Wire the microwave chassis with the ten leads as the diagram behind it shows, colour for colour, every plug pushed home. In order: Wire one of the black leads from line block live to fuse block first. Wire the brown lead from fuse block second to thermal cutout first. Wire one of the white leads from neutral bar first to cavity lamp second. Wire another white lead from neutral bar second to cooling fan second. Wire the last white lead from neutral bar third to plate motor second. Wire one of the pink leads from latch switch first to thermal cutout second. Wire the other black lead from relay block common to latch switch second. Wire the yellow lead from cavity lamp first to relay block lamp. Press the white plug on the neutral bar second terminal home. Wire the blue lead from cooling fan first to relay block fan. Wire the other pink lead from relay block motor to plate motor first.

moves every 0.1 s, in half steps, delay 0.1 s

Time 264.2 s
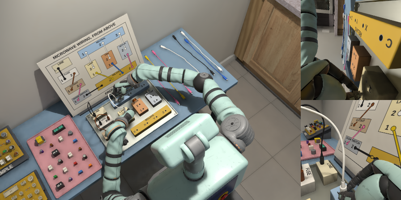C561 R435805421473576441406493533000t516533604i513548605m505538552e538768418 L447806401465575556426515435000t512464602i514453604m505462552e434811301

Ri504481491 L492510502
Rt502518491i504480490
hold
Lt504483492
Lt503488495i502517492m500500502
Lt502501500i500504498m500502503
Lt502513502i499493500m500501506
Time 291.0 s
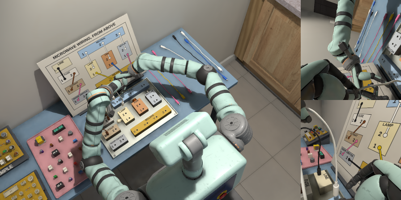C561 R438792425474576440406494533011t513523604i513556606m506537562e542760421 L439762410471587541432512427000t513464605i514457605m505462553e419779331

hold
hold
hold
hold
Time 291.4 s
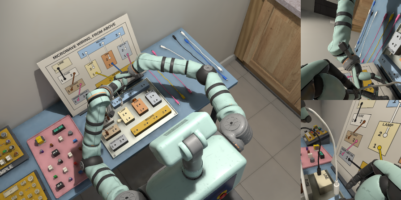C561 R438792425474576440406494533011t513523604i513556606m506537562e542760421 L439762410471587541432512427000t513464605i514457605m505462553e419779331

hold
hold
hold
R484508493499506498500
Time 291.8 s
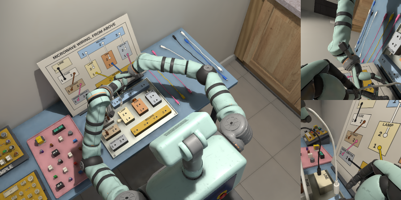C561 R438792425474576440406494533011t513523604i513556606m506537562e542760421 L439762410471587541432512427000t513464605i514457605m505462553e419779331

R469518485500514496500
R471516482502512495500
R478510482501508497500
R486506480
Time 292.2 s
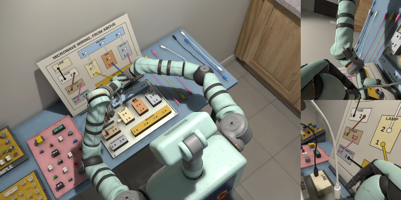C561 R433795423472577442408497539011t513523604i513556606m506537562e538759421 L439762410471587541432512427000t513464605i514457605m505462553e419779331

R492502482
R498500488
hold
hold
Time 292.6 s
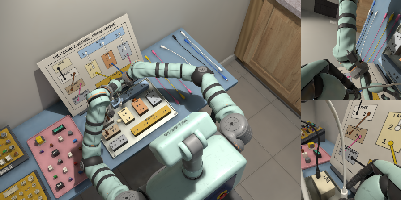C561 R431796420472577442409497541011t513523604i513556606m506537562e537760420 L439762410471587541432512427000t513464605i514457605m505462553e419779331

hold
R501498497
R500498496502502499500
hold
R501496497500500500500
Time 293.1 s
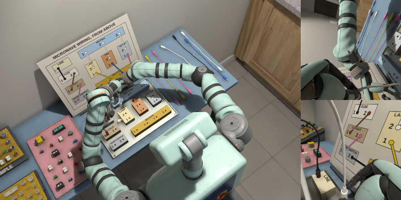C561 R431797419472577443409497541011t513523604i513556606m506537562e537759420 L439762410471587541432512427000t513464605i514457605m505462553e419779331

hold
hold
R502498496
R504498495
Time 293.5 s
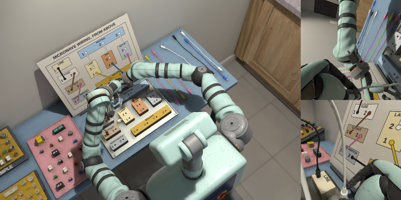C561 R431797419472577443409497541011t513523604i513556606m506537562e537759420 L439762410471587541432512427000t513464605i514457605m505462553e419779331

hold
hold
hold
R502498495
hold
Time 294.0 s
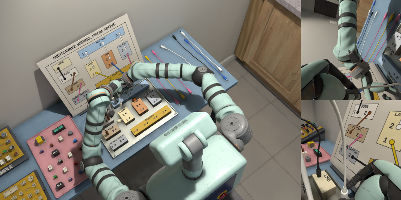C561 R431797419472577443409497541011t513523604i513556606m506537562e537760420 L439762410471587541432512427000t513464605i514457605m505462553e419779331

hold
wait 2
Rt500502500i500496500
Rt500505500i500494500
Ri500494500
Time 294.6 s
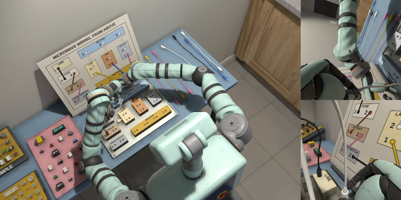C561 R431797419472577443409497541009t513524604i513554606m506537562e537760420 L439762410471587541432512427000t513464605i514457605m505462553e419779331

Rt500505500i501494500
Rt500504500i501494500
Rt500501500
Rt500504499i500495498
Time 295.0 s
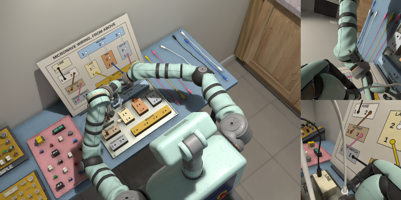C561 R431797419472577443409497541003t513527605i513549606m506537562e537760420 L439762410471587541432512427000t513464605i514457605m505462553e419779331

Rt501509497i501491496m500500497
Rt501512496i502490496
Ri502490496
Rt501512496i502489496m500500497
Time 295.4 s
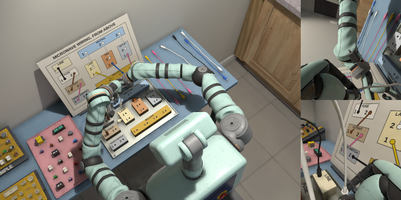C561 R431797419472577443409497541001t513528604i514548606m506537560e537760420 L439762410471587541432512427000t513464605i514457605m505462553e419779331

hold
Rm500500497
R503498498 L501500497t501487495i502512495
R510504501501500497500t502512496i502487495m500500497 L503510498t501486495i502513495
R516508505502500495500 L505522502
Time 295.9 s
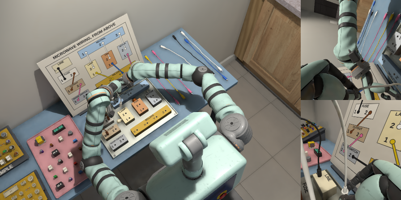C561 R431797419472577443409497541001t513529604i514548606m506537556e537760420 L439763410471587541432512427000t513464605i514457605m505462553e419779331

R518512504502500495500m500500498 L505528502
R514512501m500501498 L507524501
R507506501501500497500 L503512498t501485495i502514495
L501502497
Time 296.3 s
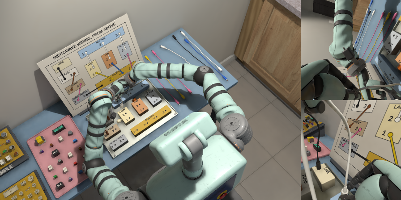C561 R434800420474578443409500541001t513529604i514548606m506537554e539760421 L440768411471587541432512427000t513464605i514457605m505462553e420783329

hold
Lt500483494i497512494
Li496510495
R501498497 Li497511495
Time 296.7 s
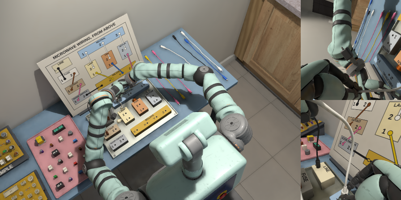C561 R434801420475579443409501541002t513529604i514548606m506538553e539760421 L440769411471587541432512427000t512464605i520461605m505462553e420784329

R501500497503500501500 Li502513494
R502502496
R502504496
R501504497
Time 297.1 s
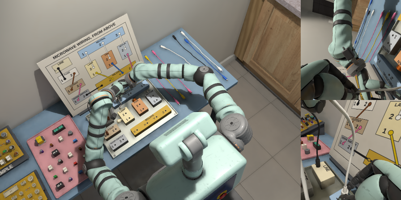C561 R434802420475579444409500541002t513529604i514548606m506538553e539760421 L440769411471587541432512427000t508462605i514459605m505462553e420784329

R501504497
R502504499
R502504499
R502504496
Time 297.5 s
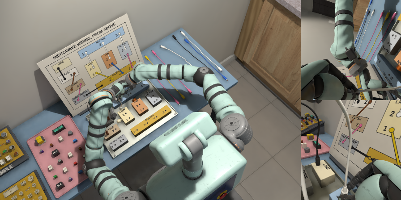C561 R434803420474579444409500541002t514529604i514548606m506538553e539761420 L440769411471587541432512427000t508462605i514459605m505462553e420784329

R502506496
R502506499
hold
R502504496
